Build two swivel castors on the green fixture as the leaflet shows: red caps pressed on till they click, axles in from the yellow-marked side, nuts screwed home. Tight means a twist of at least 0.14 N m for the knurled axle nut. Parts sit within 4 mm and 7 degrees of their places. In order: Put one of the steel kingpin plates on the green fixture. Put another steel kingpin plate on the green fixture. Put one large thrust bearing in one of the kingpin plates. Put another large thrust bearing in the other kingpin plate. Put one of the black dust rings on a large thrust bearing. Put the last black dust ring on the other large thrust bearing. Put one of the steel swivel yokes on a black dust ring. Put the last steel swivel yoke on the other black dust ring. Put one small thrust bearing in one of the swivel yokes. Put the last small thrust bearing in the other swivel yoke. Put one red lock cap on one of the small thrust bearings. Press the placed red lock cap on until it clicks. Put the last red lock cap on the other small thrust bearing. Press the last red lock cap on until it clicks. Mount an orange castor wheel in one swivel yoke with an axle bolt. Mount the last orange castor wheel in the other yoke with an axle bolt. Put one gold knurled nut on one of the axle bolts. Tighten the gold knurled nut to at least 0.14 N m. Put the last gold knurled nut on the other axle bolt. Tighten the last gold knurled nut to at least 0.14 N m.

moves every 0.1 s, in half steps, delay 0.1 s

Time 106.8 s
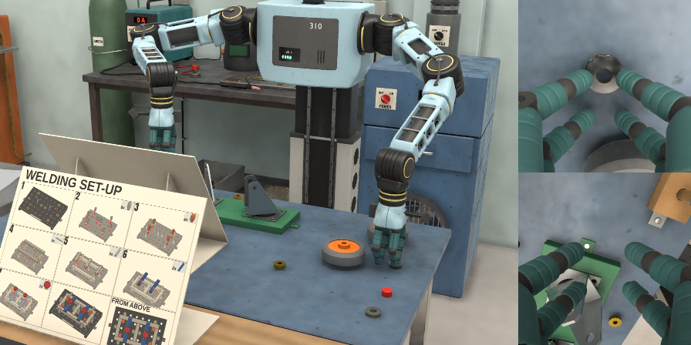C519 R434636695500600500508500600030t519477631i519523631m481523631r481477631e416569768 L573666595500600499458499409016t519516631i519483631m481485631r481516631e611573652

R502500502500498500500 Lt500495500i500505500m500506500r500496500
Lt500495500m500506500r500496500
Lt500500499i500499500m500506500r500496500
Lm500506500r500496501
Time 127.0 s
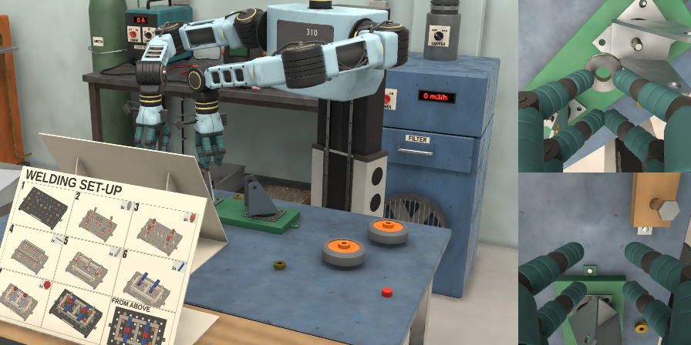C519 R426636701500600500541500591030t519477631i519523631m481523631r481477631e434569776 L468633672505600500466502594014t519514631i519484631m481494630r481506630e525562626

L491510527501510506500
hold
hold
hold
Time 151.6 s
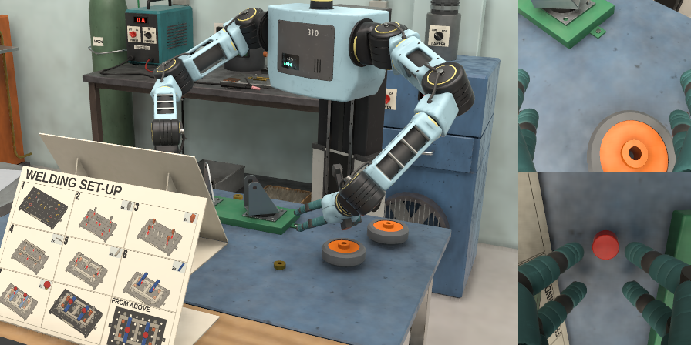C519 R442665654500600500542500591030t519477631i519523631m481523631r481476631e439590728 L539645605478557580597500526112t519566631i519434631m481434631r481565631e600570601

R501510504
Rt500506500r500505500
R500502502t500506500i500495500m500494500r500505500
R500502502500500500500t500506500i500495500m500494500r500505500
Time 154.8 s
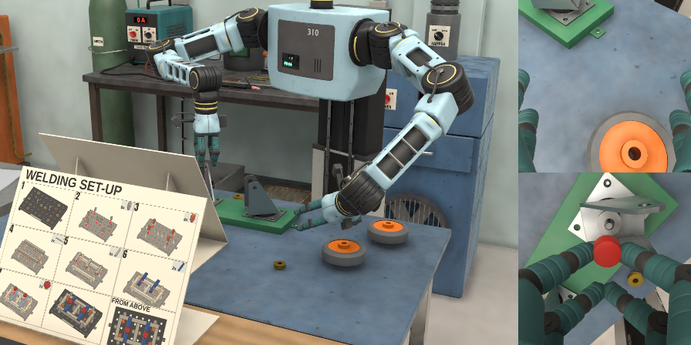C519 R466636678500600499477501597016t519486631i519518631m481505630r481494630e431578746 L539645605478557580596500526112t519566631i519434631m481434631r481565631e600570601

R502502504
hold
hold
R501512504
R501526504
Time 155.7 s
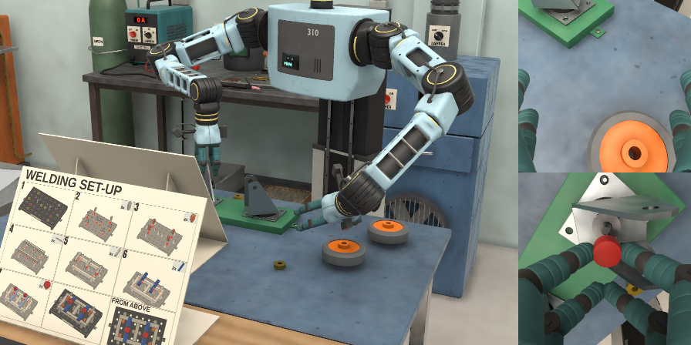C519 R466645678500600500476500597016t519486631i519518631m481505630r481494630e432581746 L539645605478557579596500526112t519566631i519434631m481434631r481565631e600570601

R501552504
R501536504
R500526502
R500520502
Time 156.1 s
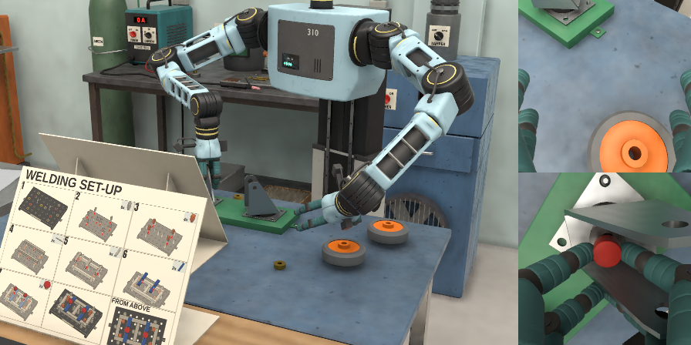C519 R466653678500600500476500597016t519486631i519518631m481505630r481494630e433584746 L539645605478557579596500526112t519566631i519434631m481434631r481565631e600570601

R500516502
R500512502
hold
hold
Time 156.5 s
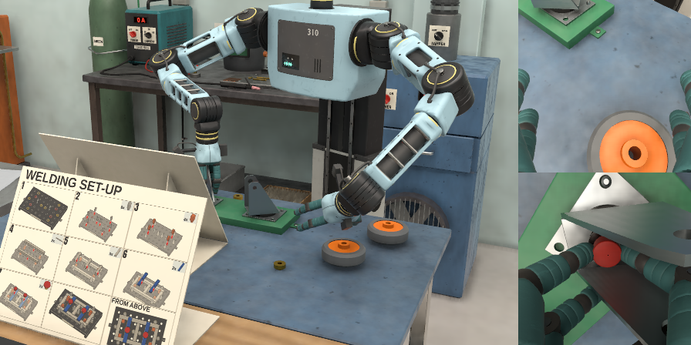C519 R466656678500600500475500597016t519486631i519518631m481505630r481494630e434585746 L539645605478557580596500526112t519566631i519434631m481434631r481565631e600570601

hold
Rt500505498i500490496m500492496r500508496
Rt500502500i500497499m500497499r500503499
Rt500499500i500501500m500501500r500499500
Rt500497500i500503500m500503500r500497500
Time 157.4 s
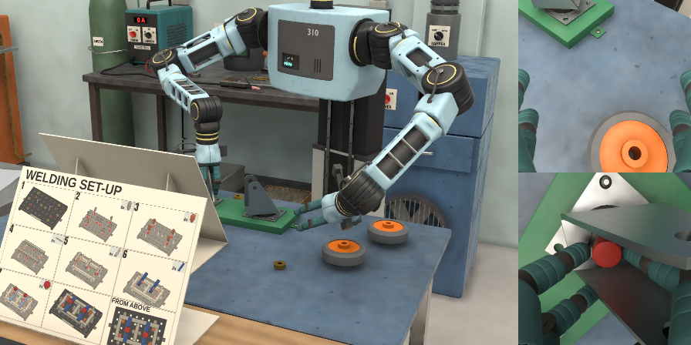C519 R466656678500600500475500597026t519481631i519523631m481511630r481488630e434586746 L539645605478557580597500526112t519566631i519434631m481434631r481565631e600570601

Ri500496500r500495500
hold
hold
R500498502
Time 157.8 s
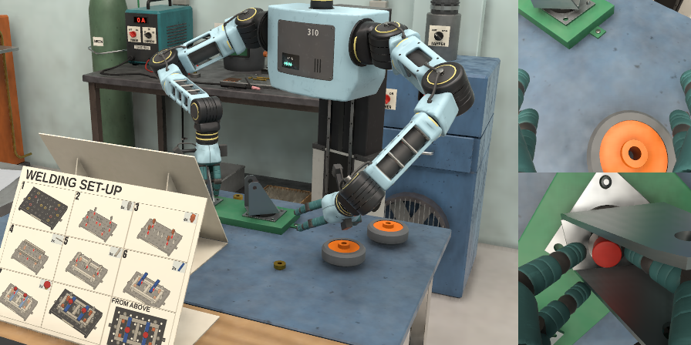C519 R466656678500600500475500597027t519479631i519522631m481520631r481480631e434586746 L539645605478557580597500526112t519566631i519434631m481434631r481565631e600570601

R501494504
R501484504
R501478506t500505500i500496500m500496500r500504500
R501478504
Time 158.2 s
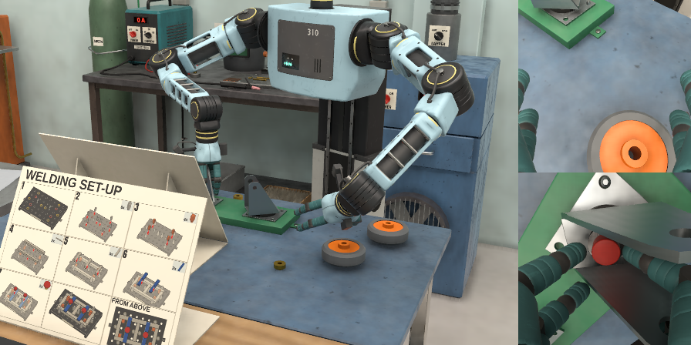C519 R466655678500600500475500597026t519479631i519521631m481520631r481479631e434585747 L539645605478557580597500526112t519566631i519434631m481434631r481565631e600570601

R501482504
Rt500505500i500496500m500496500r500504500
Rt500505500i500496500r500504500
Rm500496500
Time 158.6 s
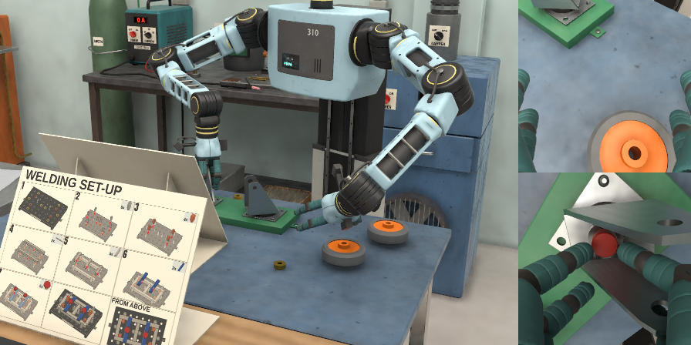C519 R466652679500600500475500597016t519485631i519517631m481516631r481484631e433584747 L539645605478557580596500526112t519566631i519434631m481434631r481565631e600570601

Rt500505500i500496500m500496500r500504500
R498500502t500505500i500496500r500504500
R500502502t500505500i500496500m500496500
R500508502t500505500i500496500r500504500
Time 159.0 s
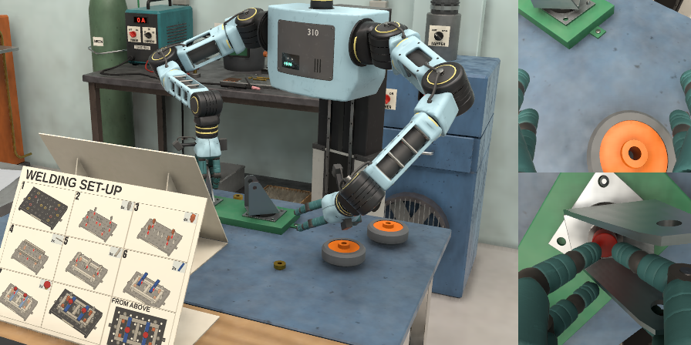C519 R466652679500600500475500597007t519490631i519513631m481512631r481488631e433584747 L539645605478557580597500526112t519566631i519434631m481434631r481565631e600570601

R500512502t500504500i500496500m500496500r500504500
R501514504i500496500m500496500
R501518504i500501500r500504500
R501520504m500496501r500504501 L498500502500500498500
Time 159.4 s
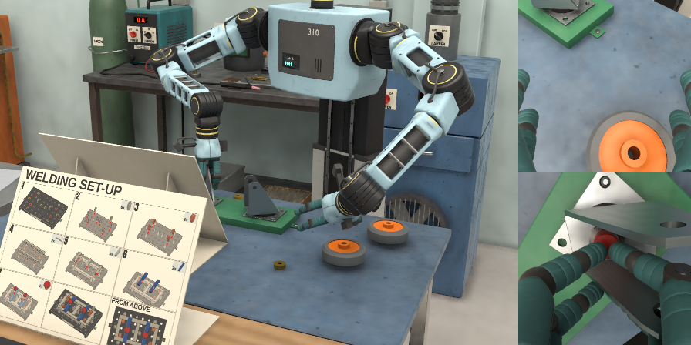C519 R466653678500600499475501597000t519495631i519511631m481508631r481492631e433584747 L539645605478557579596500526112t519566631i519434631m481434631r481565631e600570601

R499522504i500498500m500499500r500501500
R499520506t500504498i500490497m500493497r500507497
Rt500504498m500493496 L498498502
hold
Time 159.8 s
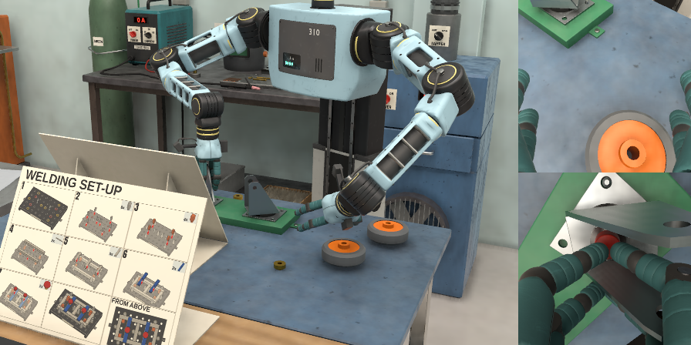C519 R466653678499600499475501597000t519496630i519512631m481506631r481494631e433585747 L539645605479557579596499526112t519566631i519434631m481434631r481565631e599570601

hold
hold
R500514502i500492498r500505497
R500510502500500498500t500499500i500495499m500498498r500502498
R501502504t500493502i500500501m500504500r500496500
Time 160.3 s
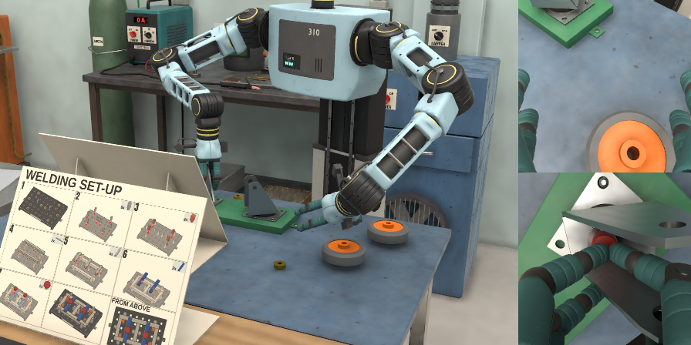C519 R466653679499600499476500597000t518497629i519510630m481506630r481494630e433585747 L539645605479557579597499526112t519566631i519434631m481434631r481565631e599570601

R501490504t500489502i500504501m500508501r500492501
R500470502498500500500t500488502i500505501
R502446504t500489502
R499426506500504500500t500496500i500502500
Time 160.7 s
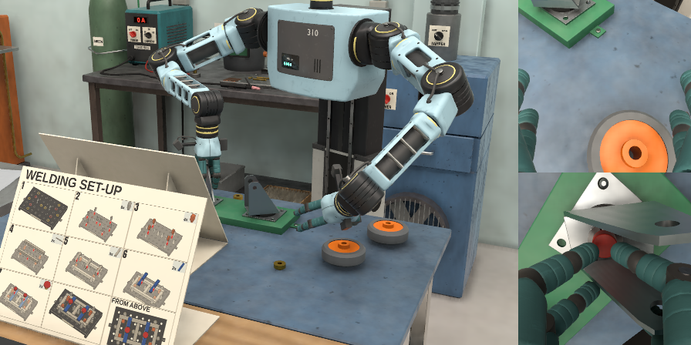C519 R466651679499600499476501597010t518487631i519513631m481513631r481487631e433584747 L539645605479557580596499526112t519566631i519434631m481434631r481565631e600570601

R491416511500512500500t500495500i500506500m500506500r500494500
R480418519502526500500t500492500i500510500m500510500r500490500
R465428529504540499500i500509500
R448444539504558499500
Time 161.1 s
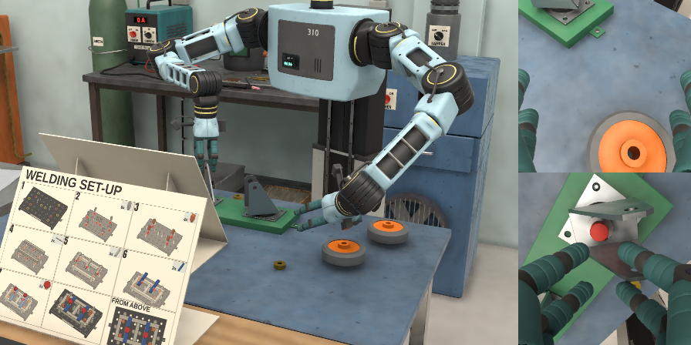C519 R464638680498600499485501599025t518479631i519520631m481519631r481480631e431579749 L539645605479557580596499526112t519566631i519434631m481434631r481565631e600570601

R436462550506572497500m500503500
R426478556506582497500
R423492560504586499500
R421502560504588499500
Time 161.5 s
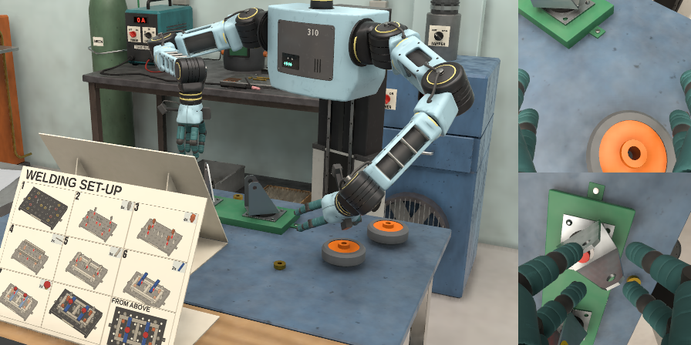C519 R453631688500600502525498597032t518476631i519524631m481524631r481476631e431575759 L539645605479557580596499526112t519566631i519434631m481434631r481565631e600570601

R419508561504588501500
R419512561504588499500
R419516563502586502500
R421516562502586502500
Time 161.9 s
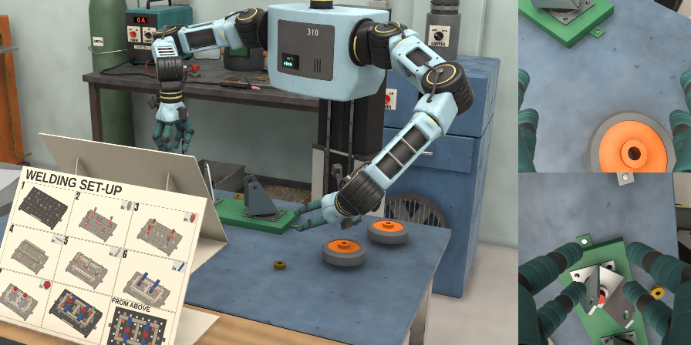C519 R441632697501600504565497576032t518476631i519524631m481524631r481476631e433571771 L539645605479557580596499526112t519566631i519434631m481434631r481565631e600570601

R423518564501586504500
R423518564501588504500
R425520564501588504500
R425518562499586504500
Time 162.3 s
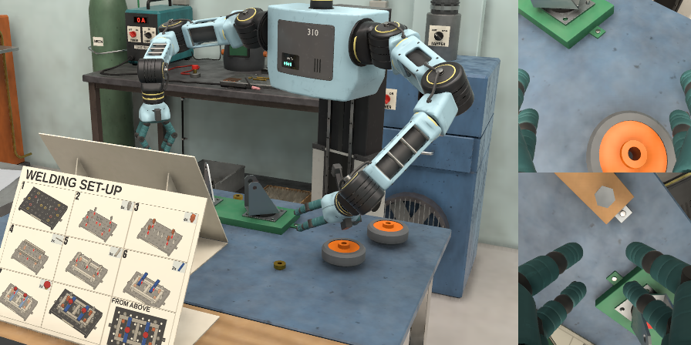C519 R428635707502600503593497536032t518476631i519524631m481524631r481476631e436567780 L539645605479557579596499526112t519566631i519434631m481434631r481565631e600570601

R427518562499586504500
R433516559497580504500
R440516554497572504500
R453512542496556502500
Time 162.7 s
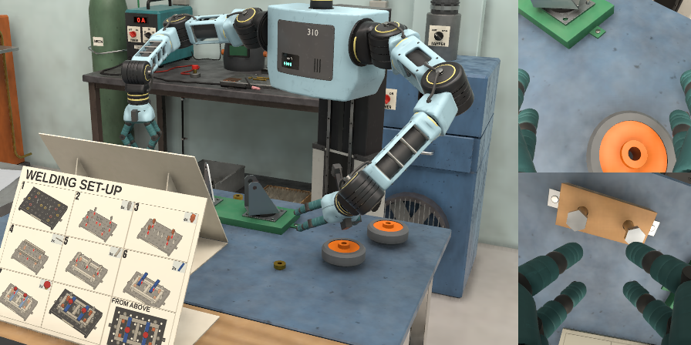C519 R414639718501600501598499481032t518476631i519524631m481524631r481476631e439564786 L539645605479557579596499526112t519566631i519434631m481434631r481565631e600570601

R466508531498542502500
R482504516498524502500
R493500509
hold
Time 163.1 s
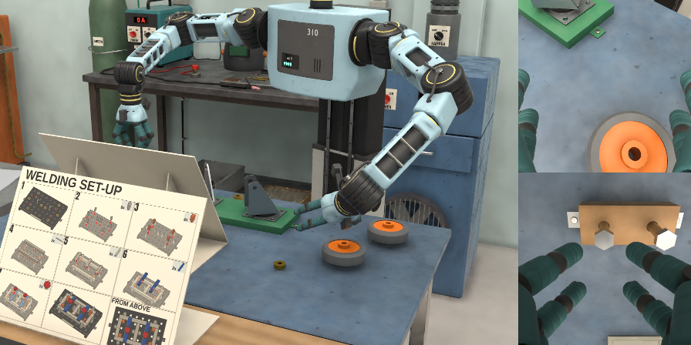C519 R409641722501600500592499460032t518476631i519524631m481524631r481476631e440562788 L539645605479557579596499526112t519566631i519434631m481434631r481565631e600570601

hold
R502500502500500500500
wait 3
R502498500
hold
hold
R502508498
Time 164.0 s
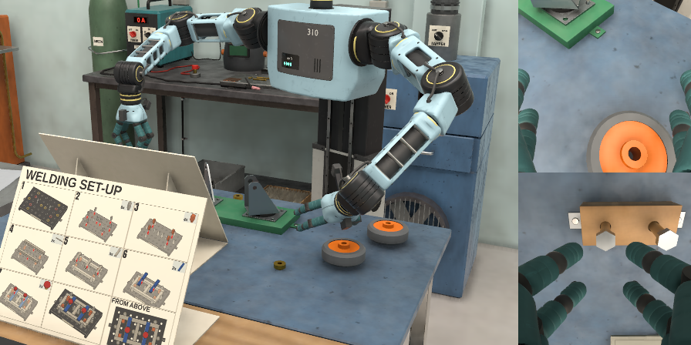C519 R408641723500600500591500458032t518476631i519524631m481524631r481476631e441562789 L539645605479557579596499526112t519566631i519434631m481434631r481565631e600570601

R501518496
R501532496
R501538496
R501538496
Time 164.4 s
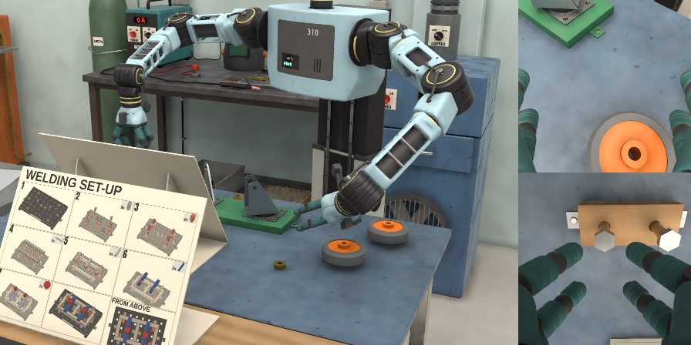C519 R408643722500600500591500458032t518476631i519524631m481524631r481476631e440563788 L539645605479557579596499526112t519566631i519434631m481434631r481565631e600570601

R502532498t500506500i500495500m500495500r500506500
R502524500
R502516502t500506500i500495500m500495500
R500510502t500506500i500495500m500495500r500506500
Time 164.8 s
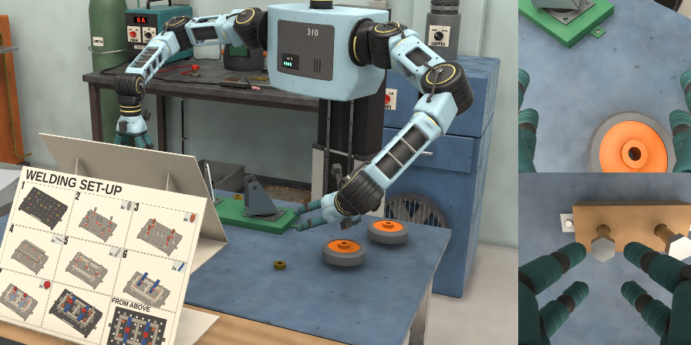C519 R409649721500600500591500458025t518480631i519521631m481521631r481479631e439566786 L539645605479557579596499526112t519566631i519434631m481434631r481565631e600570601

Rt500506500i500495500m500495500r500506500
Rt500506500i500495500m500495500r500506500
Rt500501500i500499500m500495500r500506500
Rm500495500r500506500
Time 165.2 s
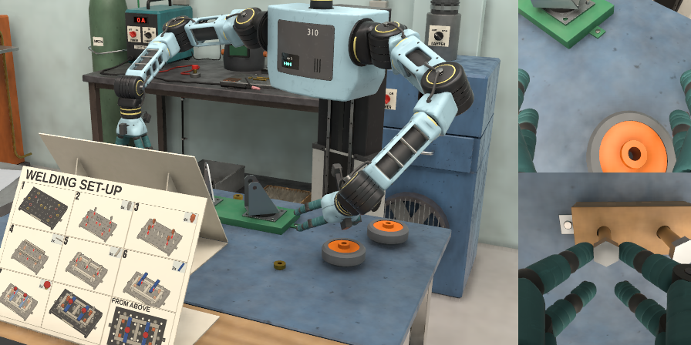C519 R408650721500600500591500458015t518486632i519517631m481516631r481486631e439566786 L539645605479557579596499526112t519566631i519434631m481434631r481565631e600570601

Rm500495500r500506500
Rm500495500r500506500
Rm500495500r500505500
Rm500495500
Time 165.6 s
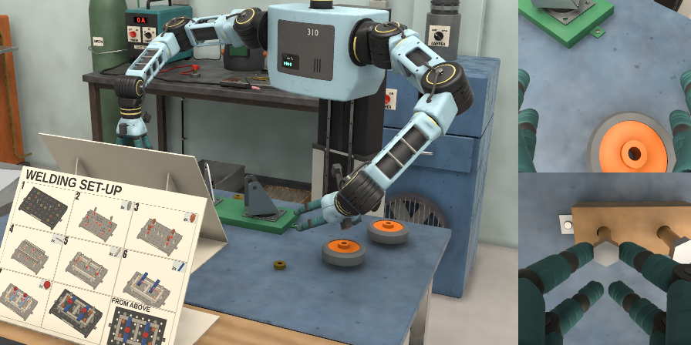C519 R408650721500600500591500458016t518485632i519518631m481510631r481492631e439566786 L539645605479557579596499526112t519566631i519434631m481434631r481565631e600570601

Rt500504498i500495498m500496498r500505498
Rt500510496i500486495m500488494r500513493
Rt500516493i500477490m500480488r500521487
Rt500516493i500475489m500478487r500523486
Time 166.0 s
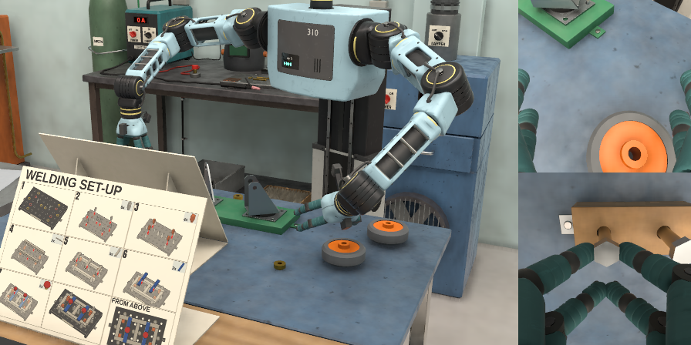C519 R408650721500600500591500458013t518487631i519516631m481507631r481495631e439566786 L539645605479557579596499526112t519566631i519434631m481434631r481565631e600570601

Ri500476488
R502496502
R502492502
R502484500
R502474500
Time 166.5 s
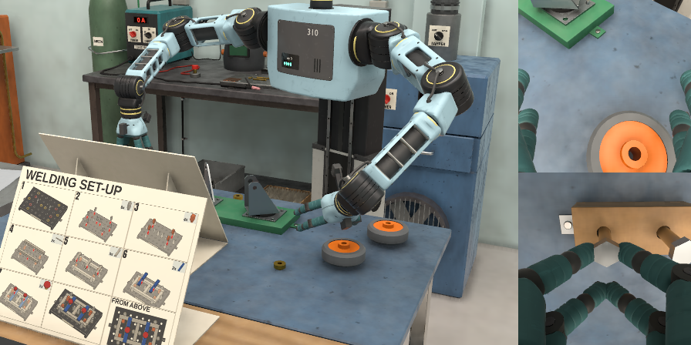C519 R408650721500600500591500458012t518487631i519516631m481506630r481496630e439566786 L539645605479557579596499526112t519566631i519434631m481434631r481565631e600570601

R502462500
R502448502
R502440502
R500440502
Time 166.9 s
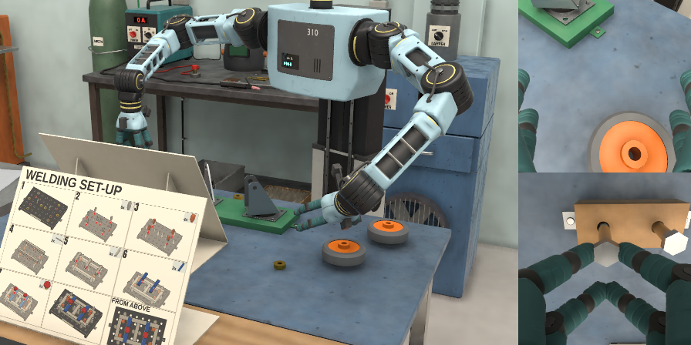C519 R409645721500600500591500458012t518487631i519516631m481506630r481496630e440564787 L539645605479557579596499526112t519566631i519434631m481434631r481565631e600570601

R502448502
R500460502
R502472500
R502486500502500500500
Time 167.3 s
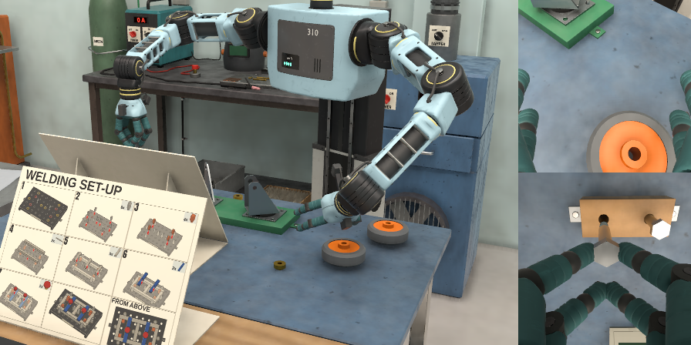C519 R408636721500600499591500458012t518487631i519516631m481506630r481496630e441561789 L539645605479557579596499526112t519566631i519434631m481434631r481565631e600570601

hold
hold
R500498502
hold
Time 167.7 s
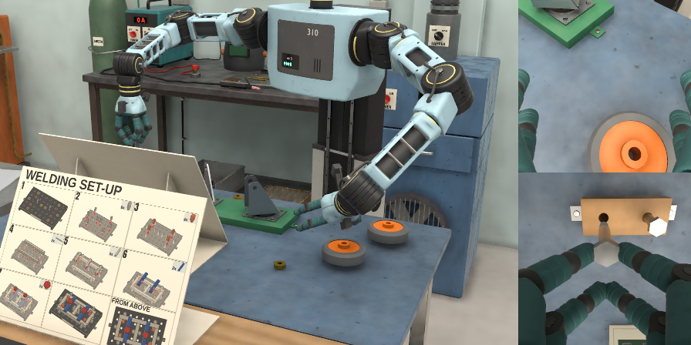C519 R409634721500600500591500458012t518487631i519516631m481506630r481496630e440561789 L539645605479557579596499526112t519566631i519434631m481434631r481565631e600570601

B500500501
B497499509
B493499525
B488498542
B483497555
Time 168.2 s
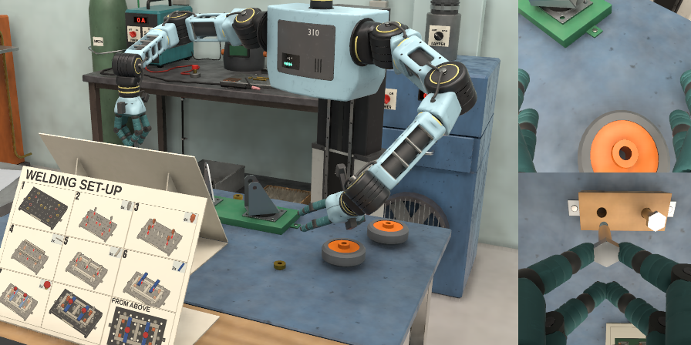C519 R409634718500600500592500461012t518487631i519516631m481506630r481496630e439561786 L543645606476557579596499529112t519566631i519434631m481434631r481565631e604570604

B481496563
B480495567
B481495564
B483496556
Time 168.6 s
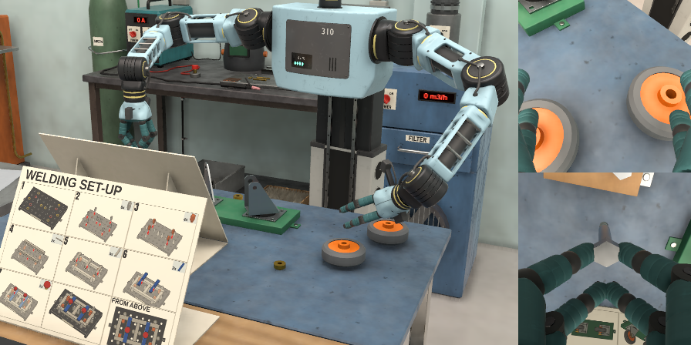C519 R416634699500600500598500478012t518487631i519516631m481506630r481496630e433561772 L568645613462557573589499546112t519566631i519434631m481434631r481565631e628570622

B487498543
B492499527
hold
hold
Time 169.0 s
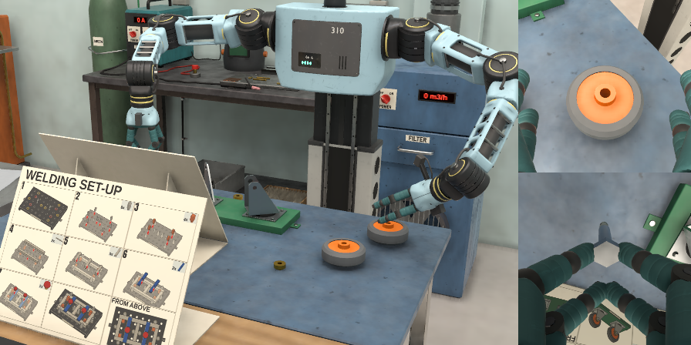C519 R423634687500600500600500492012t518487631i519516631m481506630r481496630e430561761 L585645622453557568582499557112t519566631i519434631m481434631r481565631e643570638

hold
hold
hold
hold
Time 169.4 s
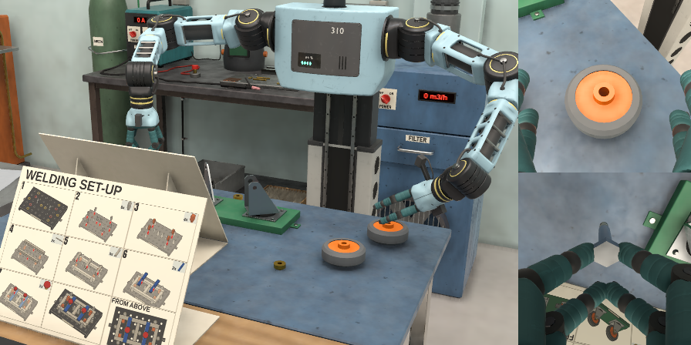C519 R423634686500600500600500492012t518487631i519516631m481506630r481496630e430561761 L585645621453557568582499557112t519566631i519434631m481434631r481565631e643570638

hold
hold
L496498502500508500500
L492496503500516500500
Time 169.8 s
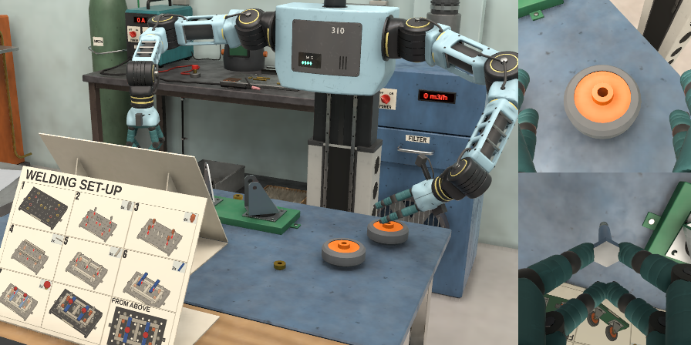C519 R423634686500600500600500492012t518487631i519516631m481506630r481496630e430561761 L585645622453557568582499557112t519566631i519434631m481434631r481565631e643570638

L488494503498526500500
L486494504498532500500
L486494504498532500500
L486496504500528500500
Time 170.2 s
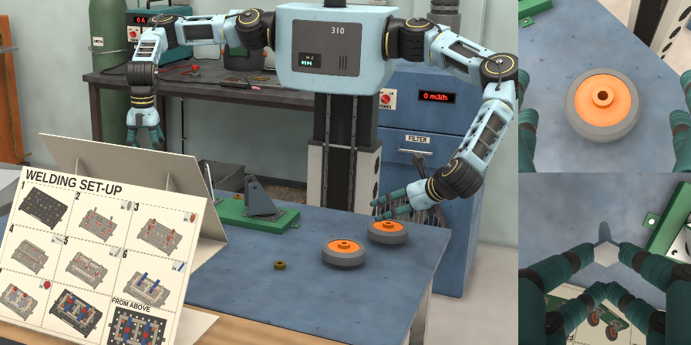C519 R423634686500600500600500492012t518487631i519516631m481506630r481496630e430561761 L584645622462557572588500547112t519566631i519434631m481434631r481565631e639571636

L492496503500520500500
hold
hold
hold
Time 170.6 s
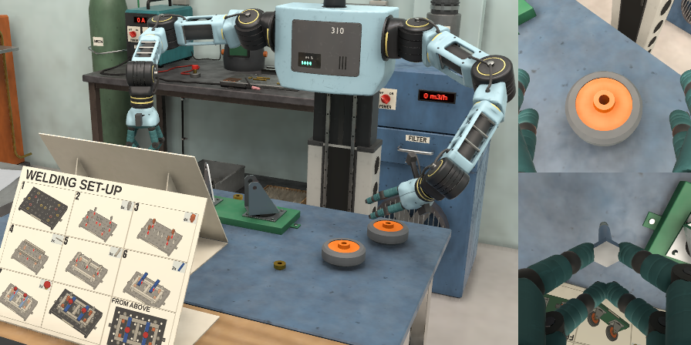C519 R423634686500600500600500492012t518487631i519516631m481506630r481496630e430561761 L582644622471557577594500535112t519566631i519434631m481434631r481565631e635572633

hold
hold
L502500500
hold
hold
L502500502
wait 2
L501508506
L499520508
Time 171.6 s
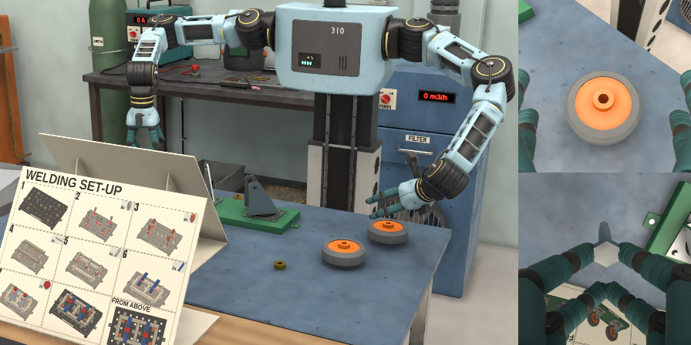C519 R423634686500600500600500492012t518487631i519516631m481506630r481496630e430561761 L582644622472557577594500535112t519566631i519434631m481434631r481565631e635572633

L496536515
L494548517
L493554523498500500500
L491554525
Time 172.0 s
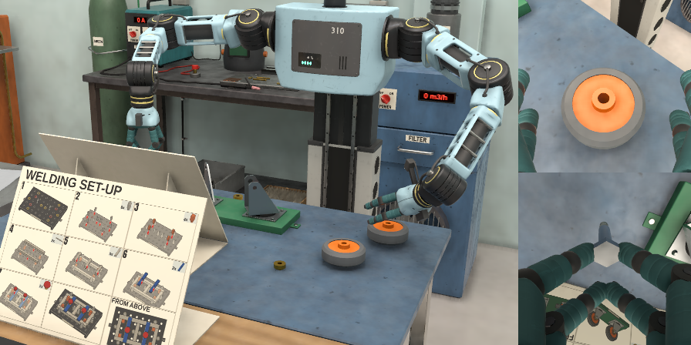C519 R423634686500600500600500492012t518487631i519516631m481506630r481496630e430561761 L582649624472557577594500534112t519566631i519434631m481434631r481565631e633574633

L490548530
L490540530t500494500i500506500m500506500r500494500
L493530527t500488500i500512500m500512500r500488500
L495522521i500512500r500488500
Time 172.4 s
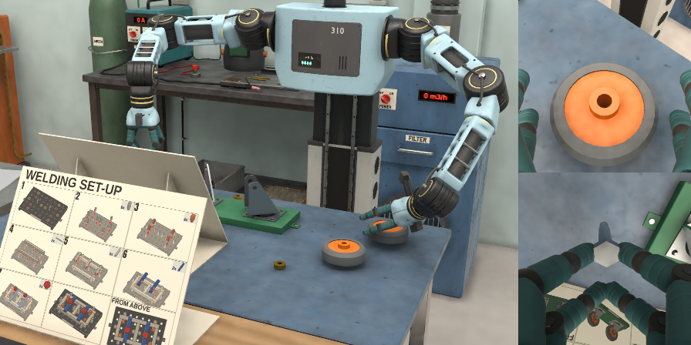C519 R423634686500600500600500492012t518487631i519516631m481506630r481496630e430561761 L580658628472557577594500534112t519565631i519435631m481435632r481564631e631578633

Lt500489500i500511500m500510500r500489500
Lt500490500i500511500m500498500r500501500
Lt500495501i500508502m500510502r500489502
Lt500488501i500522501m500526502r500473502
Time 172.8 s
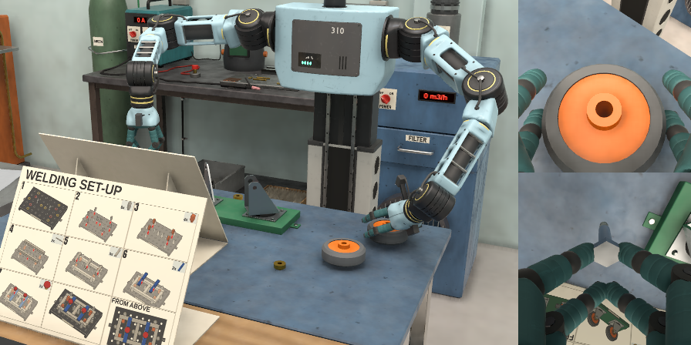C519 R423634686500600500600500492012t518487631i519516631m481506630r481496630e430561761 L579660630472558577594500534085t519550631i519449631m481443631r481556631e631579634

Lt500479500i500536497m500544498r500456497
Lt500477498i500537494m500547496r500453495
Lt500484499i500525495
Lt500515499i500475500m500511499r500490499
